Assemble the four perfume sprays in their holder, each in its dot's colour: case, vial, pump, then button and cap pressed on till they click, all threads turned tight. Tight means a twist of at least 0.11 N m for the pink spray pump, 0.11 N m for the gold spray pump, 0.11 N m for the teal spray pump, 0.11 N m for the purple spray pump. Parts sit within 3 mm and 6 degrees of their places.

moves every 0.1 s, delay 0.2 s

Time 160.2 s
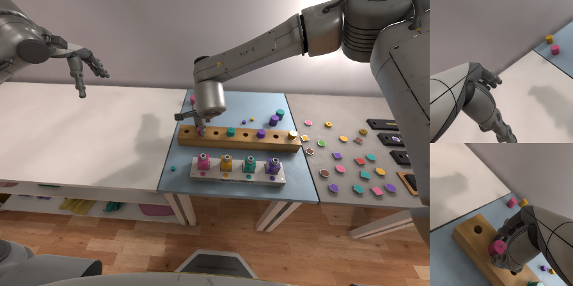C550 R490615367500600500476500597024t515527634i526567636m507568635r489543572e567515331 L404574378500600500494500400103t509510633i525388635m506387635r489387631e359558283

Rt501515496i499493498r500500497e455469481
Rt501514497m500492497r500500497e454474480
R501497499t501514497r500500497e454478479
R501491499t501514496r500500497e470483483
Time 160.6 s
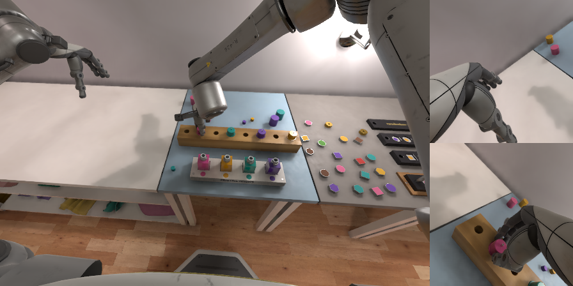C550 R490615367499600500476500597022t515529634i526568635m507567635r489544568e551499324 L404574378500600500494500400103t509510633i525388635m506387635r489387631e360558283

R501483499t501515496r500501497e490486489
R502477499t501515496r500501497
R502472498t501515496r500501497
R502471491500499500500t501515496r500501498
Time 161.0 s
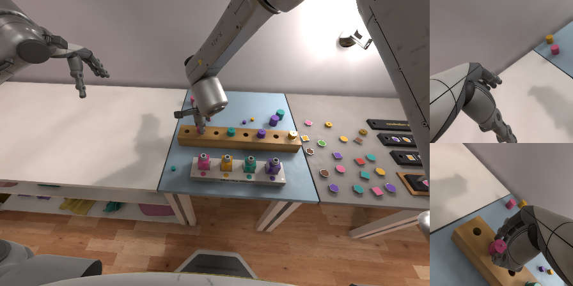C550 R490612367500600500476500597022t515529634i526568635m507567635r489544564e540491316 L404574378500600500494500400103t509510633i525388635m506387635r489387631e360558283

R503471482500497500500t501516496i499492498
R504473469500489500500t501516496r500502499
R505475459500479500500t501517496e520474482
R506480455500468500500t502519495i498491497m499490496e526478484
